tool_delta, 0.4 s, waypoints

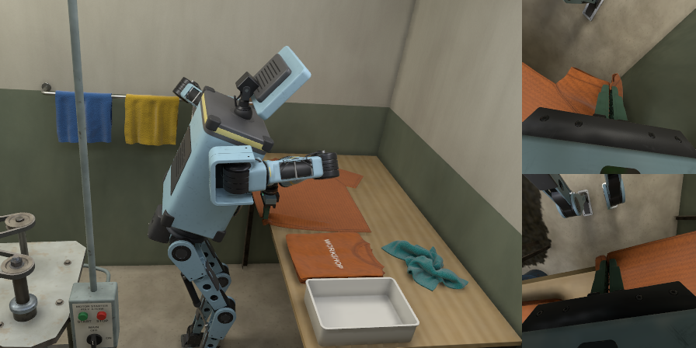R 143 1147 1754, -1 100 1, -17 -1 99, 4. L -10 1147 2153, 2 100 -2, -63 3 77, 4. Base. Camera 1981, 5 47 88, 99 -11 0

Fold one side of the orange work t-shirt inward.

R498500494501501500498 L495497488499500502499 B500500500
